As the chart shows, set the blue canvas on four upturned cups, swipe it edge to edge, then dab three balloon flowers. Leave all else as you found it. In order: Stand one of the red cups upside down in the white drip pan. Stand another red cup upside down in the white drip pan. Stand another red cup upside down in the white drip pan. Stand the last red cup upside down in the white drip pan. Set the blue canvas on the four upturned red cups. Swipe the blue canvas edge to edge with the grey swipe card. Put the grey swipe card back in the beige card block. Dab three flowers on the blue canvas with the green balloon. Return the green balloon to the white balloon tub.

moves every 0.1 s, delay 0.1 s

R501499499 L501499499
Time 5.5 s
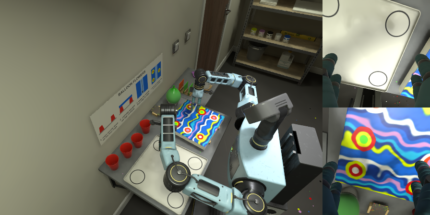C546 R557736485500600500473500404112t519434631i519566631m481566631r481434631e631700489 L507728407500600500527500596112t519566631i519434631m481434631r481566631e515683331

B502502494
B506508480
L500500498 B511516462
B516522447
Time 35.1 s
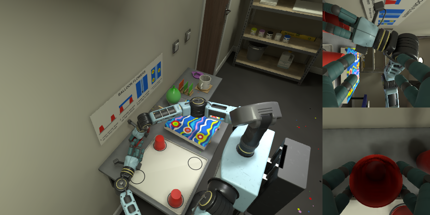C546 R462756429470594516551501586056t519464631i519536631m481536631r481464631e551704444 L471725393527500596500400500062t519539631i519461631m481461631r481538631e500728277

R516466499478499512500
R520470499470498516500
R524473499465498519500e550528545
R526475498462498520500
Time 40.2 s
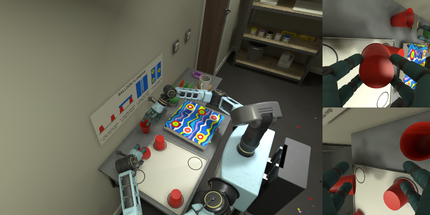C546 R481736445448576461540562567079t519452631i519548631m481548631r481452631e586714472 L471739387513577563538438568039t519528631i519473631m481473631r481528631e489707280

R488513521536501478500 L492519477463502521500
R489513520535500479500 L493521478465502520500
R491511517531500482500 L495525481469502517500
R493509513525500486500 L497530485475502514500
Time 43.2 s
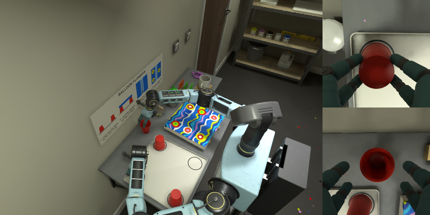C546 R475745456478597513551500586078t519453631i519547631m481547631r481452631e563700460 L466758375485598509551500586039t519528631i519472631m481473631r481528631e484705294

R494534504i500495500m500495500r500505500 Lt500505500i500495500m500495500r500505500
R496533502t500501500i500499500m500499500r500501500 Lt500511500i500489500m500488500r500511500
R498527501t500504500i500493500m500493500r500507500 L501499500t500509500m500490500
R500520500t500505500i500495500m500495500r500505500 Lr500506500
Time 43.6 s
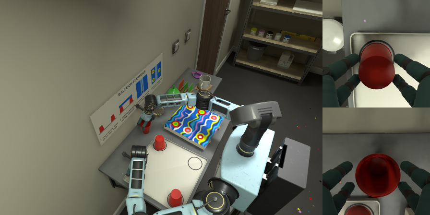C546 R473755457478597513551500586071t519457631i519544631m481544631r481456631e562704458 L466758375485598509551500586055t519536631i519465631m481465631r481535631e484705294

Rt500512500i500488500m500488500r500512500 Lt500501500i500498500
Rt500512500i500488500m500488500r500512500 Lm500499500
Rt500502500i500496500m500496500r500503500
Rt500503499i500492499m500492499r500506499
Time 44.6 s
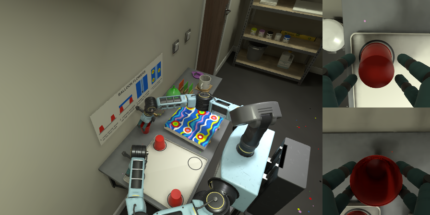C546 R473758457478597513551500586055t519464631i519536631m481536631r481464631e561706457 L466757376485598510551499586062t519539631i519461631m481461631r481539631e484705294

R513464482481499510500 L510467507518500489500
R519467475473499514500 L514468510526500484500
R523471469467498518500 L516473512532500480500
R525474466463498520500 L517475513536500478500
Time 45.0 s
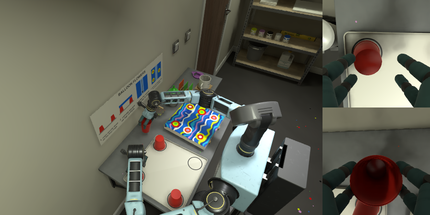C546 R475748452469595498550518585055t519464631i519536631m481536631r481464631e568705463 L469747378495597525550481584061t519539631i519461631m481461631r481539631e485703289

R526476464462498521500 L518477514537500477500
R527477463461498521500 L518477514538500477500
R527477463460498521500 L517477515539500477500
R526478463460498521500 L517478515539500477500
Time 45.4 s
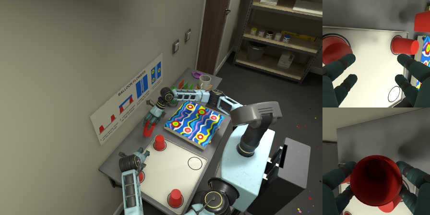C546 R483740441451578462539559570055t519464631i519536631m481536631r481464631e584713471 L475740383516579560541440569061t519539631i519461631m481461631r481539631e490706278

R526478462460498521500 L517479515539499477500
R525479462460498521500 L517480515538499477500
R524479463461498521500 L517481515537499477500
R522481466464499520500 L516482514534499479500
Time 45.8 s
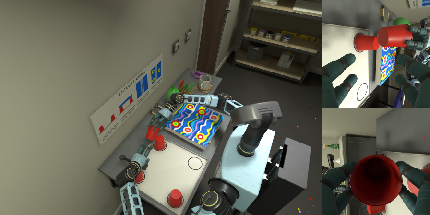C546 R490732428438543434521590539055t519464631i519536631m481536631r481464631e599724472 L481732389532542585522410536061t519539631i519461631m481461631r481539631e495712272

R518485474470499516500 L512486511528498483500
R514489481478500512500 L508490508520498487500e508524505
R509493488486500507500 L505495505512499492500
hold
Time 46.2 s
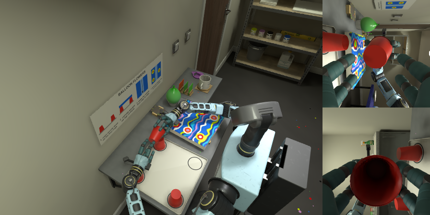C546 R496726418435507425504600506055t519464631i519536631m481536631r481464631e608735466 L485726393535506593503400505061t519539631i519461631m481461631r481539631e499722272

L502499501
hold
hold
L504499504
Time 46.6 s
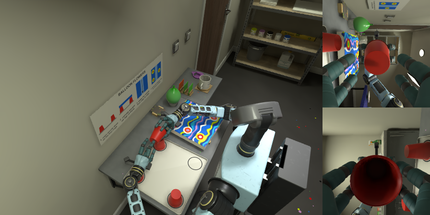C546 R497725417434500425501600500055t519464631i519536631m481536631r481464631e609738464 L486725394535500593500400500061t519539631i519461631m481461631r481539631e499723273

L507499509501499500500t500496500i500504500m500504500r500496500
L512499517i500506500m500506500r500494500
L515499522i500503500m500504500r500496500
L515499522t500497500i500505500m500505500r500495500
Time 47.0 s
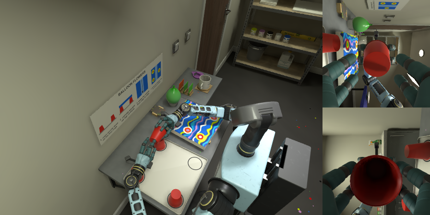C546 R497725417434500425501600500055t519464631i519536631m481536631r481464631e609738464 L487725396535499594499400500056t519536631i519464631m481464631r481536631e499724274

L512499519t500495500i500505500m500504500r500495500
Lt500488500i500512500m500512500r500488500
Lt500498500i500503500m500503500r500497500
Lt500496499i500508498m500508498r500492498
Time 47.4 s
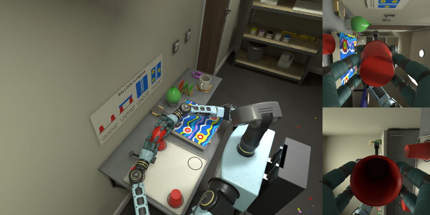C546 R497725417434500425501600500055t519464631i519536631m481536631r481464631e609738464 L491725403535499594499400499043t519530631i519470631m481470631r481530631e497726279

Rt500503500i500495500m500495500r500505500 Lt500496499i500508498m500507498r500492498
Rt500501500i500498500m500498500r500502500 Lt500494499i500509498m500507499r500491498
Rt500499500i500501500m500501500r500499500
Rt500497500i500503500m500503500r500497500
Rt500495500i500505500m500505500r500495500
Rt500494500i500506500m500506500r500494500 Lt500497500i500507499m500505499r500493499
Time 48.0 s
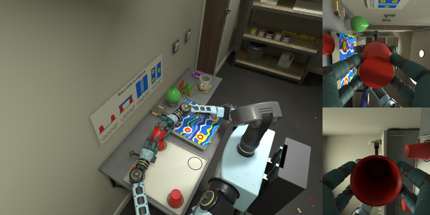C546 R497725417434500425501600500058t519463631i519537631m481537631r481463631e609738464 L491725403535499594499400499039t519527631i519472631m481473631r481527631e497726279

Ri500504500m500504500r500496500 Li500506499m500504499r500495499
Rt500498500
R501500501t500495500i500506500m500505500r500494500
R503500504t500494500i500506500m500506500r500494500 L499500496
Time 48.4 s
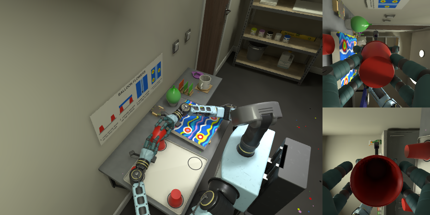C546 R497725417434500425501600500069t519457631i519542631m481542631r481458631e609738464 L491725403535499594499400499039t519527631i519472631m481473631r481528631e497726279

R506500510 L498500491499500501500
R513500522500502496500t500488500i500512500m500513500r500487500 L501502485495500503500
R521501535500505490500i500511500m500511500r500489500 L508504482490500505500
R529502549499510482500 L523508485482501510500
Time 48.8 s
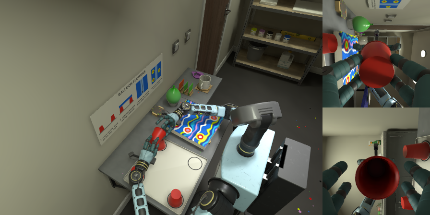C546 R499725421434502425503600500089t519446631i519552631m481552632r481448631e611737465 L490726400535502594501400502039t519527631i519472631m481473631r481528631e498725277

R535503558499514475500 L537511490475502514500
R539504564499517469500 L548514495469503517500i500508499m500505499r500493499
R541504567499519465500 L554515497465503519500t499496499m500506499r500492499
R541504568499520464500 L556516498464502520500i500509499m500507499
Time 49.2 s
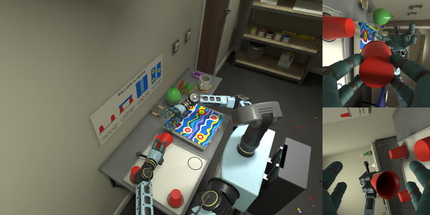C546 R509727440426520436529596497099t519442631i519557631m481557631r481443631e624724471 L502730397535532588515405528039t519527631i519472631m481473631r481527631e495714273

R541504569499520463500 L556517499463501521500t500495499i500509498
R541504570499521463500 L555518500463500521500r500492498
R541504571499521462500 L554518501463500522500
R541504571499521462500 L555517502463501522500
